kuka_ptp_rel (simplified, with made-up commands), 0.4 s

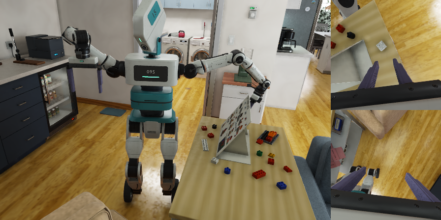R joints -21 135 40 97 -48 94 -147, 407 -303 394, 0 0 -100, 0 -100 0, 128. L joints 19 112 -117 62 3 71 -43, -48 672 82, 1 -37 -93, -86 47 -20, 47. Torso joints 348. Base. Camera 1542 114 812, -91 -1 -41, -3 100 3

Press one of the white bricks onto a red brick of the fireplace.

L: PTP_REL {A1 -4.13, A2 1.39, A3 0.07, A4 8.67, A5 2.64, A6 -2.73, A7 12.63}
